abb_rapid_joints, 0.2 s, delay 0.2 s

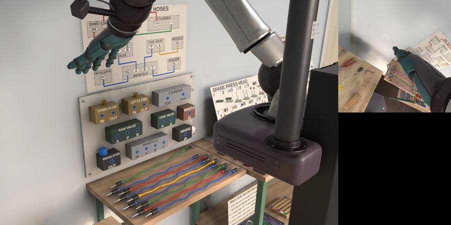R joints -26 41 86 96 106 -100 -64, 224 426 1397, 0 0 -100, 100 0 0, 29, tips 60 101 76, 27 140 101, 4 150 105, -17 142 101, -38 117 92. Torso joints 966. Base. Camera -405 790 1604, 71 -61 -35, -66 -75 0
MoveAbsJ [-25.6,40.7,86.4,95.9,106.1,-100.0,-64.1], vmax, fine, tool0;
g_MoveTo 28.9;
Set_thumb [59.5,101.3,76.2];
Set_index [26.7,140.1,101.3];
Set_middle [4.2,150.3,105.3];
Set_ring [-17.1,141.7,101.0];
Set_little [-38.4,116.9,92.2];
Set_torso [965.9];
Set_base [0.0,0.0,0.0];

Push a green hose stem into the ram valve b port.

g_MoveTo 0.0;
Set_thumb [32.5,80.8,93.9];
Set_index [29.0,114.1,119.4];
Set_middle [5.7,40.0,66.6];
Set_ring [-9.9,36.3,63.8];
Set_little [-22.1,35.5,63.0];
Set_base [0.0,-0.1,0.0];
